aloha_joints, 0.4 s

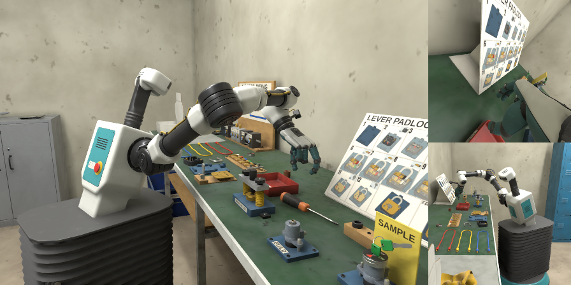R joints 23 124 94 -96 94 -81, 448 -537 90, 2 -6 -100, -10 -99 6, 54, tips 15 12 125, 24 81 126, 6 81 125, -10 40 66, -21 39 60. Torso joints 72. Base. Camera -417 -1016 365, 68 71 -19, 72 -69 -2
[0.409, 2.166, 1.643, -1.679, 1.636, -1.414, 0.56, 0.015, 0.012, 0.125, 0.024, 0.081, 0.126, 0.006, 0.081, 0.125, -0.010, 0.040, 0.066, -0.021, 0.039, 0.060, 0.072, 0.000, 0.000, 0.000]

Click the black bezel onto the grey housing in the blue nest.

[0.417, 2.159, 1.646, -1.686, 1.642, -1.415, 0.56, 0.014, 0.012, 0.125, 0.024, 0.082, 0.126, 0.006, 0.082, 0.125, -0.010, 0.040, 0.066, -0.021, 0.039, 0.059, 0.072, 0.044, 0.032, 0.225]
